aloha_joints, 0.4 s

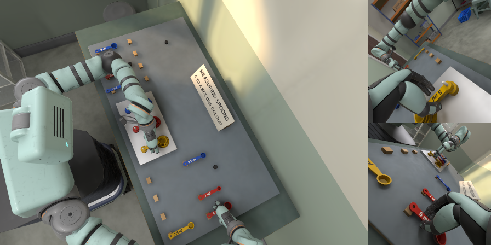R joints 93 81 -62 52 -90 118 46, 616 -440 33, 0 0 -100, 0 100 0, 9, tips 12 29 105, 17 50 106, 3 51 105. L joints 102 36 -53 105 -117 84 154, 483 -92 57, -1 -2 -100, 1 100 -2, 24, tips 13 -21 104, 18 -58 105, 3 -58 105. Torso joints 50. Base. Camera 478 -265 898, 19 24 -95, 90 -42 8
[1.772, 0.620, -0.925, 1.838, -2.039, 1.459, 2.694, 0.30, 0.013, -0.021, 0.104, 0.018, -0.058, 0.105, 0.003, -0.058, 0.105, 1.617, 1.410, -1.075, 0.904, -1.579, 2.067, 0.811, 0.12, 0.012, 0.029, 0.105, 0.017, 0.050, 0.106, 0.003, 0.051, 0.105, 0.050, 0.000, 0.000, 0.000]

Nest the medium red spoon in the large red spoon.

[1.786, 0.738, -0.848, 1.910, -1.956, 1.526, 2.657, 0.30, 0.013, -0.020, 0.104, 0.018, -0.058, 0.105, 0.003, -0.057, 0.105, 1.719, 1.453, -1.066, 0.991, -1.614, 2.136, 0.901, 0.00, 0.014, 0.042, 0.100, 0.017, 0.041, 0.103, 0.004, 0.047, 0.104, 0.051, 0.000, 0.000, 0.000]
